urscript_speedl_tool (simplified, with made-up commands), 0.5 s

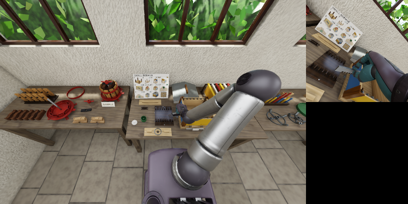R 201 723 461, 1 98 22, -1 -22 98, 0, tips 15 38 124, 19 52 126, 6 46 62, -10 42 56, -22 42 51. Base. Head 0 52. Camera 1760, 0 79 61, 100 0 0

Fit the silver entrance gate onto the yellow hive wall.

speedl(in_tool([-0.190, -0.123, 0.067, -0.29, -0.03, -0.02]), a=5)
rq_move(255)
set_thumb([0.003, 0.000, 0.000])
set_index([0.000, 0.000, 0.000])
set_middle([0.000, 0.000, 0.000])
set_ring([0.001, 0.002, -0.002])
set_little([0.000, 0.000, 0.000])
set_base([0.000, 0.000, 0.000])
set_head([0.00, 0.00])
